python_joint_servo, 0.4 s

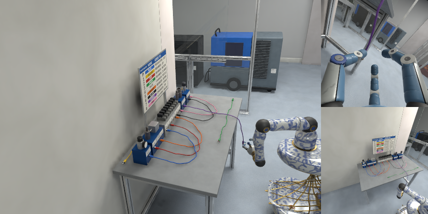R joints -30 77 -4 114 -85 85 -81, 441 -93 649, 40 -92 -1, -92 -40 2, 38, tips 0 -27 147, 23 13 147, -23 13 147. Torso joints 375. Base. Camera 384 1801 1928, 36 -82 -45, -93 -37 -7
arm.servo_j([-0.524, 1.344, -0.063, 1.982, -1.483, 1.483, -1.410])
arm.gripper.move(0.038)
arm.move_thumb(0.000, -0.027, 0.147)
arm.move_index(0.023, 0.013, 0.147)
arm.move_middle(-0.023, 0.013, 0.147)
torso.move(0.375)
base.move(0.000, 0.000, 0.000)

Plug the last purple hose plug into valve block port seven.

arm.servo_j([-0.524, 1.306, -0.064, 2.015, -1.486, 1.483, -1.415])
arm.gripper.move(0.037)
arm.move_middle(-0.022, 0.013, 0.147)
torso.move(0.332)
